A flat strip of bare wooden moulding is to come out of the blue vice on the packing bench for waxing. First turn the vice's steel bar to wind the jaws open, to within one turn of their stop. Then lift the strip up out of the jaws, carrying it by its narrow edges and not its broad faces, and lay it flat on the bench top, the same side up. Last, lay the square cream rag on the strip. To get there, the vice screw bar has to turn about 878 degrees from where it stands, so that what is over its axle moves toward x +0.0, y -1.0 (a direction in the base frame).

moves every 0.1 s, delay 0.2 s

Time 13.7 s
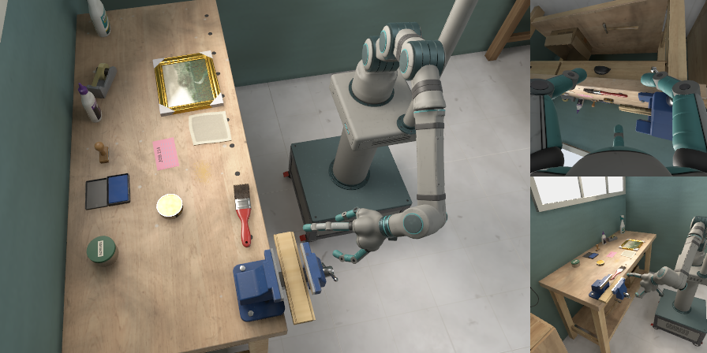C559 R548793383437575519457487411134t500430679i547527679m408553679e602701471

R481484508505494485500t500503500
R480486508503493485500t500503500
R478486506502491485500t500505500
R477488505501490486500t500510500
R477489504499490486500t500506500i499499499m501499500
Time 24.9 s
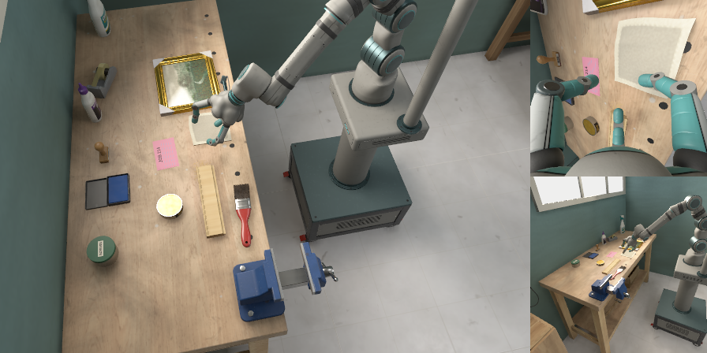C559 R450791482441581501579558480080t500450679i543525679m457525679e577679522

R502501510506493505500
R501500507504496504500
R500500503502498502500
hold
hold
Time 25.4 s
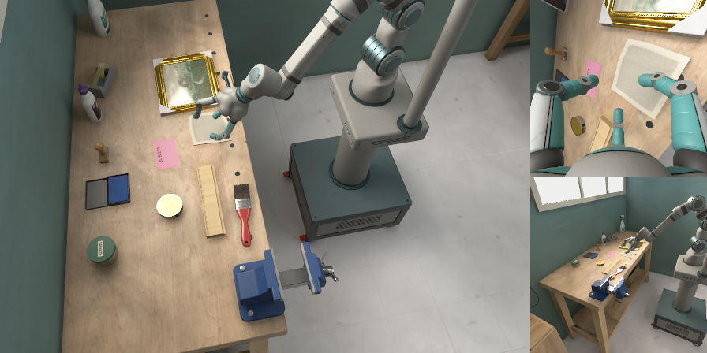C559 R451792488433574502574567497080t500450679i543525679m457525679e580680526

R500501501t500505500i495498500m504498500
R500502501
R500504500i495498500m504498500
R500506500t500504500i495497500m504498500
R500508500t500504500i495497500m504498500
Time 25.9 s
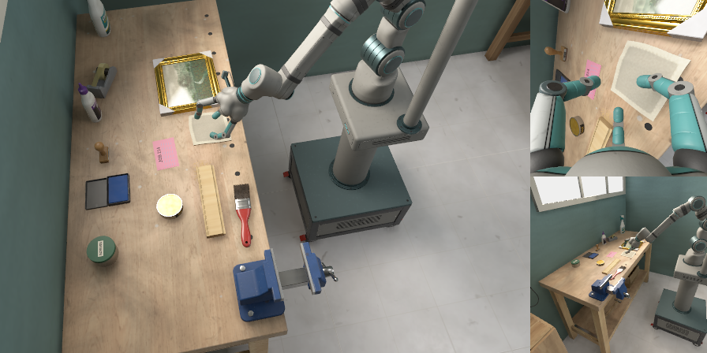C559 R451793488433574502574567497071t500455679i539523679m460523679e580680526

R500510500t500504500i495497500m504498500
R500513500t500504500i495497500m504498500
R500513500t500504500i495497500m504498500
R500512500t500504500i495497500m504498500
R500510500t500504500i495497500m504498500
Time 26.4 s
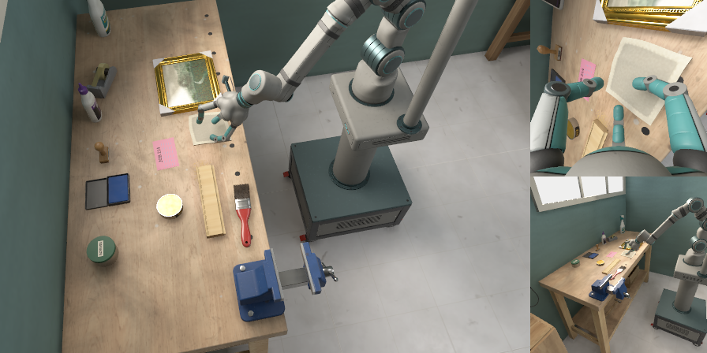C559 R451799488433574502574567497057t500461679i532518679m466520679e577683525

R500509500t500504500i495497500m504498500
R500507500t500504500i495497500m504498500
R500504500t500504500i495497500m504498500
R500502500t500504500i495497500m504498500
R500503500t500504500i495497499m504498500
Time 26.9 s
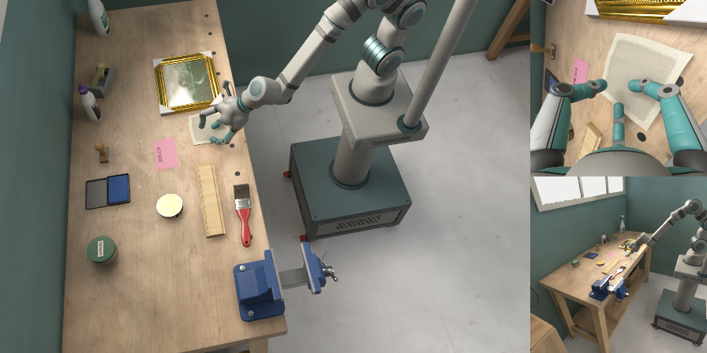C559 R451803488433574502574567497043t500468679i524514679m472517679e576686525

R500503500t500504500i495497499m504498500
Rt500504500i495497500m504498500
Rt500504500m504498500
R500501501t500504500i496498500m504499500
R500502501t500504500i495497499m504499500
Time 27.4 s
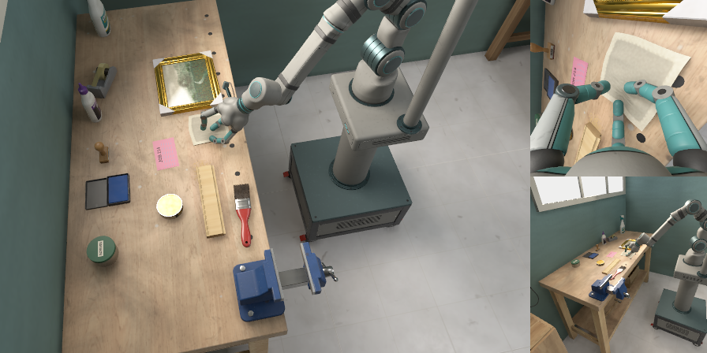C559 R451804488433574502574567497029t500474679i518510679m477512678e576686525

Rt500504501i495497500m504499501
R500501500t500504500i496498500m503499500
R500501500t500505500i496498500m504499500
R500502500t500506500i495498500m504498500
Rt500505500i495498500
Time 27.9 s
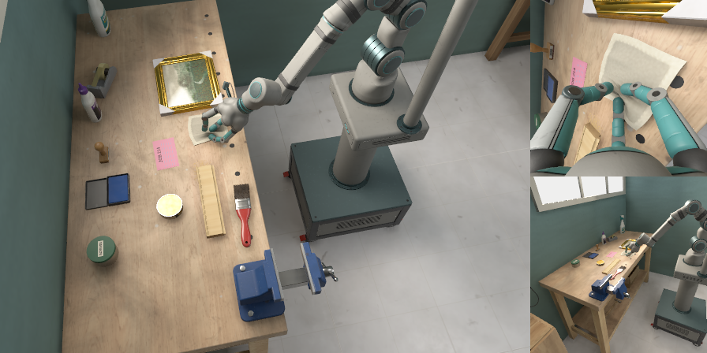C559 R451805488433574502574567497016t500480679i512507679m483509678e575687525

R500501500t500505500i495497500m504499501
R500501500t500505500i495497500m504499501
R500501500t500505500i494497499m505499500
Rt500505500i493497499m506499500
Rt500506499m507498499
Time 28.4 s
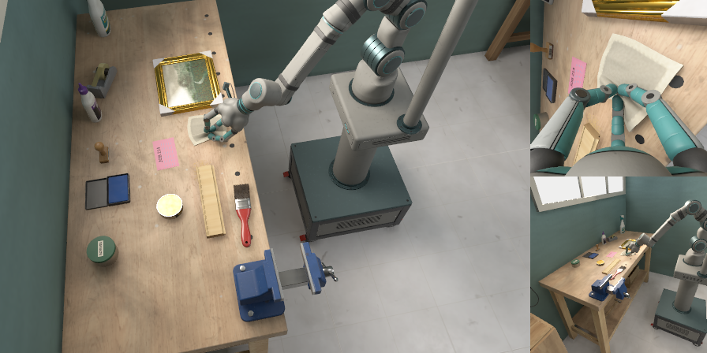C559 R451805488433574502574567497005t500488679i508503681m486505680e575687525

Rt500506500i496499498m504501499
Rt500507499
Rt500508499
R500499500t500509495i485493492m514494493
R501495499t500517489i474486483m525488485
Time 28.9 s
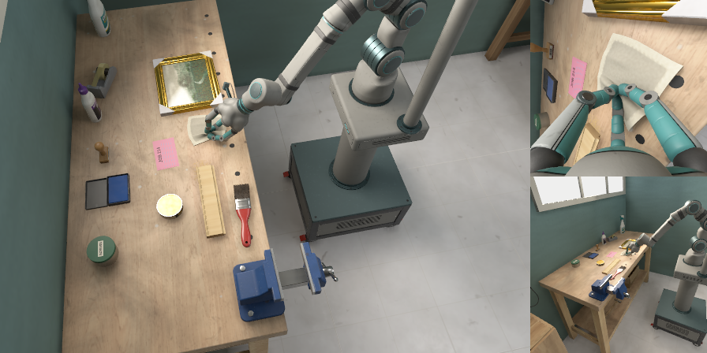C559 R450805488433574502574567497002t500492681i509504682m486506681e575687525

R501486497t500524483i465480473m534482476
R500475495t500525483i465481472m533483475
R501465494
R502460493
R501461493
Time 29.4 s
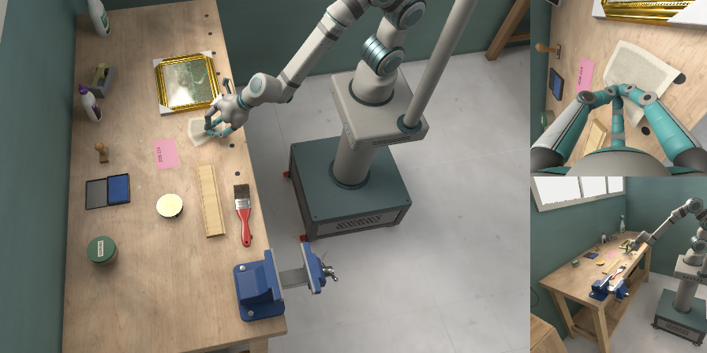C559 R451795486433574502574567497000t500493680i508504682m488505680e579681525

R501467494
R501476495
R500485497
R500492499
hold
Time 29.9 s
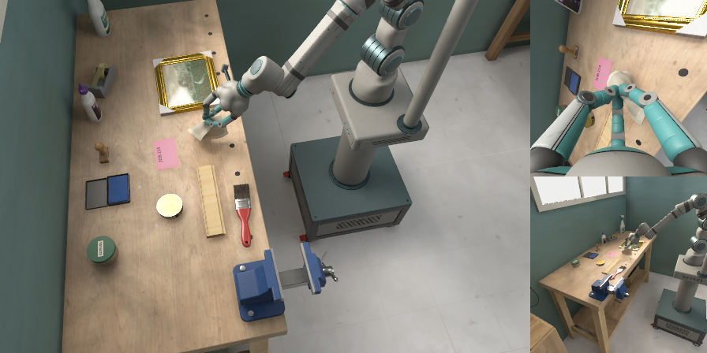C559 R452779483433574502574567497000t500493680i508504682m488505680e584676526

hold
hold
R500500499
R499500494
R499500488
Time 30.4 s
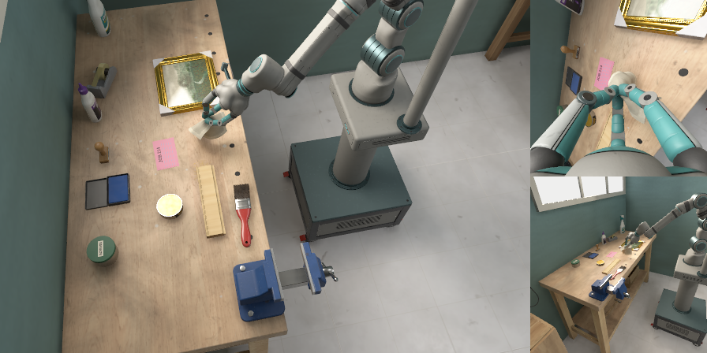C559 R452778483433574502574567497000t500493680i508504682m488505680e584676526

R499499477
R499499467
R498499457
R498499451
R498499449
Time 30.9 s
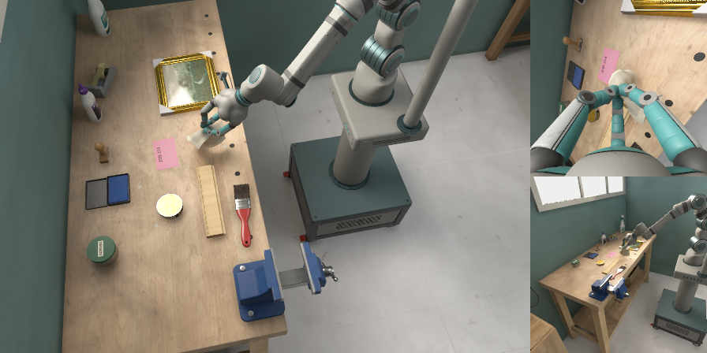C559 R451778468433574502574567497000t500493680i508504682m488505680e579678520

R498500450
R500503452500499501500
R502506455
R504511459
R505515464
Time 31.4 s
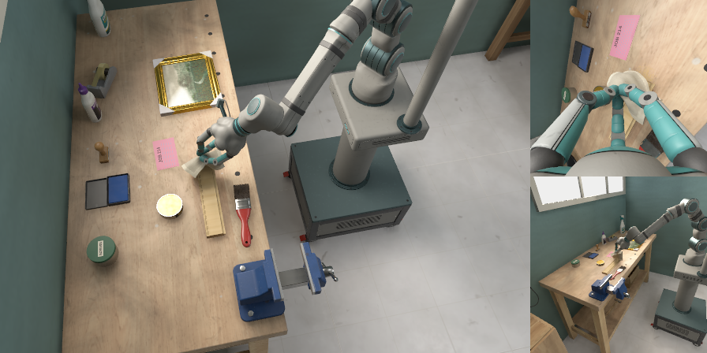C559 R450779440432574503574568498000t500493680i508504682m488505680e572684505

R506517466
R507517467
R507517467
R506517469
R504519478
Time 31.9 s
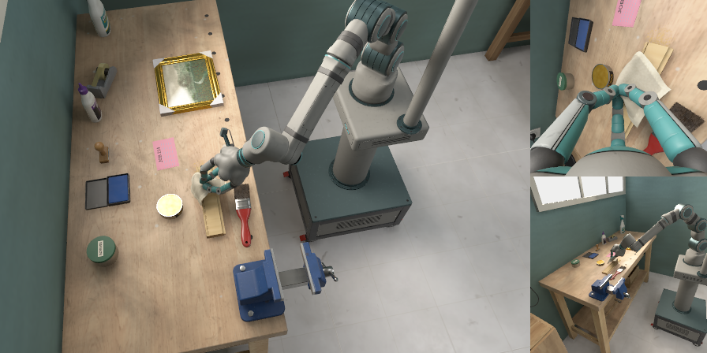C559 R454789421432574503574568498000t500493680i508504682m488505680e568692493

R503520487
R501516496
R499511502
R499506503
hold
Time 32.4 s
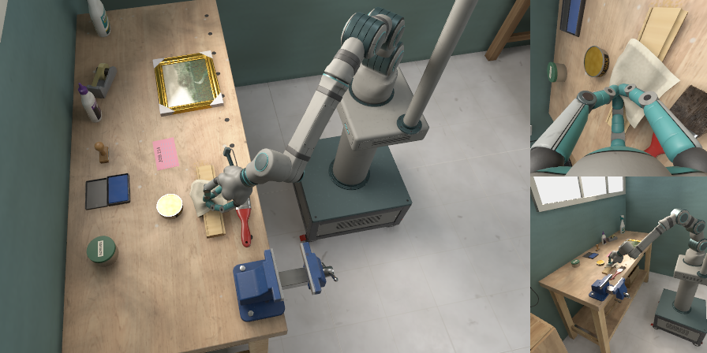C559 R455798415432573502573568498000t500493680i508504682m488505680e566698487

hold
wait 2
R500498500t500517487i473486478m526487481
Rt500495496i500501495m504500493
R500498500t500475499i520513499m483512498
R500498501t500474501i526517499m477516500
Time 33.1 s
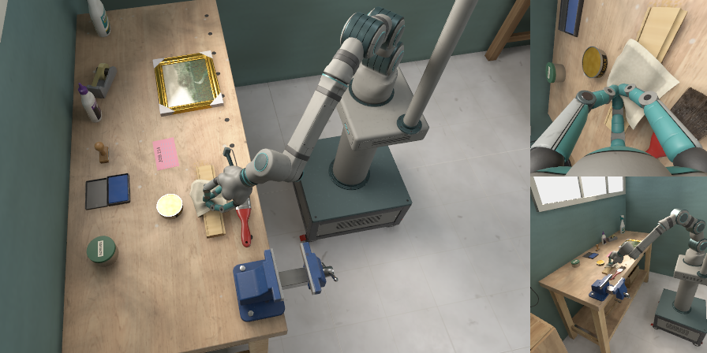C559 R455798415432573502573568498001t500491679i509503680m488504679e566698487

R500497500t500474501i527517499m475516502
R500495500i514509499m488508501
R500490500i505503499m497502500
R500482500t500499500
R501476500i499499500
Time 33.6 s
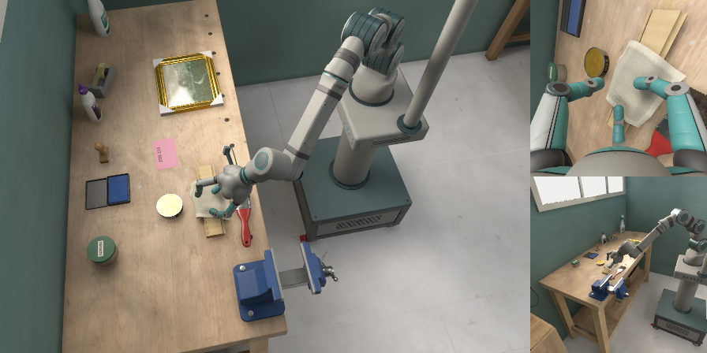C559 R455795415432573502573568498062t500460678i535521678m465521679e566697488

R503471500
R505468500
R508466500
R511465500
R515462500
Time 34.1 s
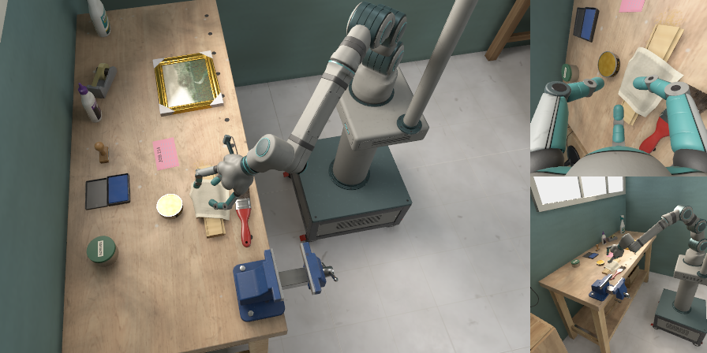C559 R457779415432573502573568498060t500460679i535520678m466520679e570691492

R517463500
R515466499
R513472499
R509481500
R505488500
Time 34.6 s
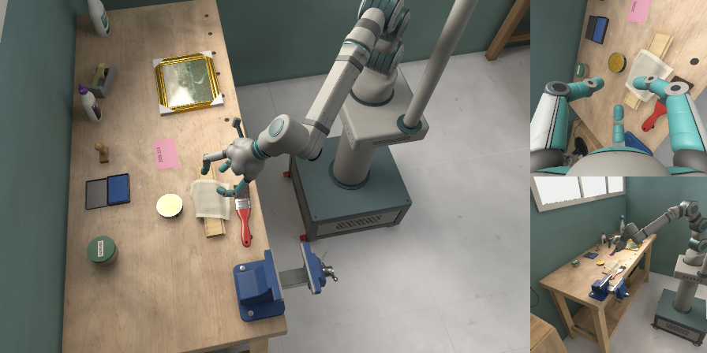C559 R465760415432573502573568498060t500460679i534520678m466520679e577684498

R502495500
hold
hold
hold
hold
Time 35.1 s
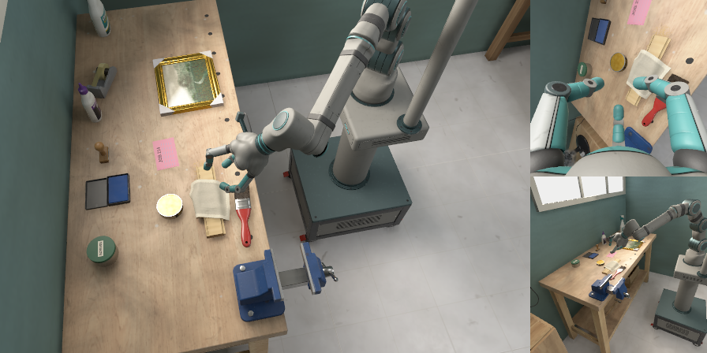C559 R467757415432574502573568498060t500460679i534520678m466520679e578683498

hold
hold
hold
R500500500
hold
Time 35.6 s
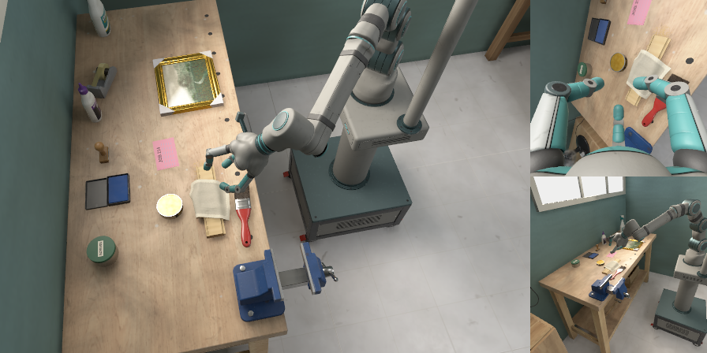C559 R467757415432573502573568498060t500460679i534520678m466520679e578683498

hold
hold
hold
hold
hold
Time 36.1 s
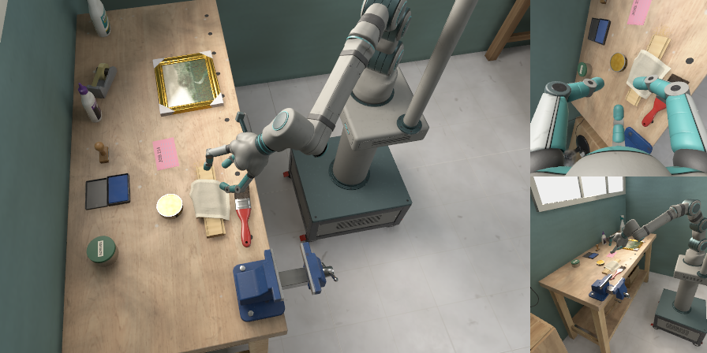C559 R467757415432573502573568498060t500460679i534520678m466520679e578683498

done
